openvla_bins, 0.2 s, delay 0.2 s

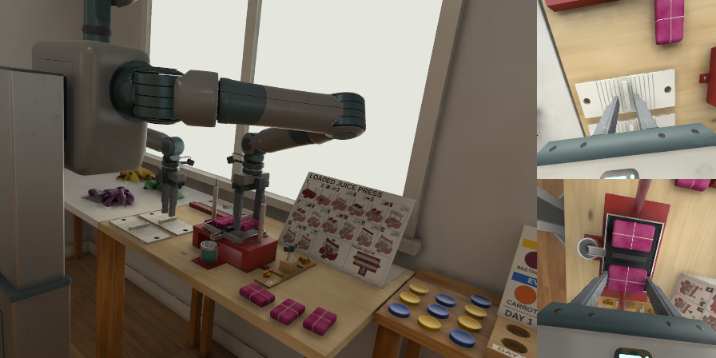R -71 142 1212, -11 97 22, 62 -10 78, 84. L -391 128 1451, -11 97 22, 77 22 -60, 34. Base. Camera 542, 11 -97 -22

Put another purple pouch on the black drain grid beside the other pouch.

127 137 130 129 128 129 161 127 138 130 128 128 128 67 128 128 128
